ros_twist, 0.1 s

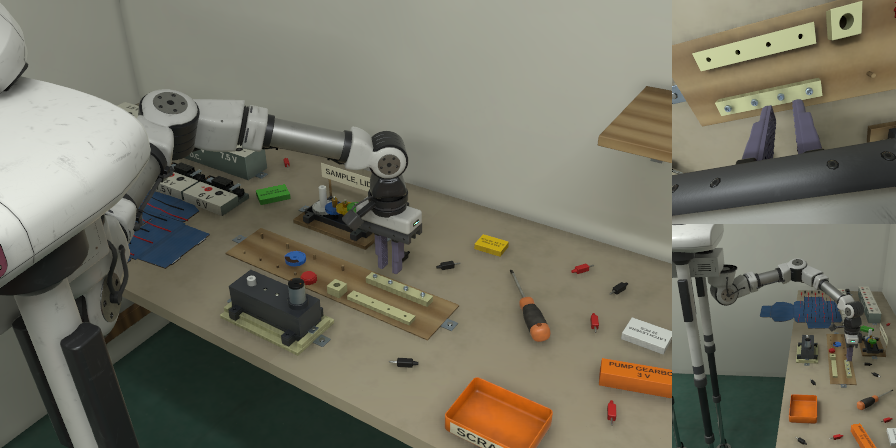R 787 -167 59, -1 -1 -100, 13 99 -1, 20. Camera -229 -677 892, 72 44 -55, 49 -87 -6

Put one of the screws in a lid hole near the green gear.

twist: {linear: {x: -0.009, y: -0.010, z: -0.021}, angular: {x: 0.00, y: 0.00, z: 0.00}}
gripper: {position: 0.020}
